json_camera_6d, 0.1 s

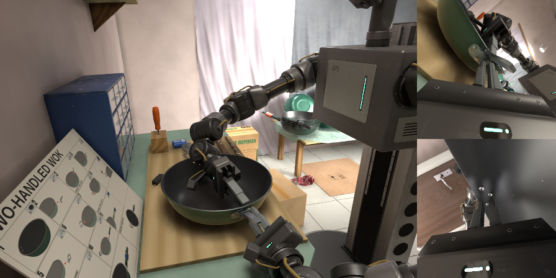R 87 159 638, 48 55 -69, 7 76 65, 12. L 107 182 617, -30 -41 86, 67 -73 -12, 7. Base. Camera 475, -5 -93 -36
{"right": {"position": [0.087, 0.159, 0.638], "rotation": [-0.877, 0.357, -0.321, 0.070, 0.757, 0.650], "gripper": 0.012}, "left": {"position": [0.107, 0.182, 0.617], "rotation": [-0.677, -0.546, -0.493, 0.673, -0.730, -0.116], "gripper": 0.007}, "base": [0.000, 0.000, 0.000]}

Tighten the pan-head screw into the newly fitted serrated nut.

{"right": {"position": [0.088, 0.160, 0.639], "rotation": [-0.876, 0.357, -0.323, 0.068, 0.756, 0.651], "gripper": 0.012}, "left": {"position": [0.105, 0.182, 0.619], "rotation": [-0.677, -0.545, -0.494, 0.673, -0.731, -0.116], "gripper": 0.000}, "base": [0.000, 0.000, 0.000]}
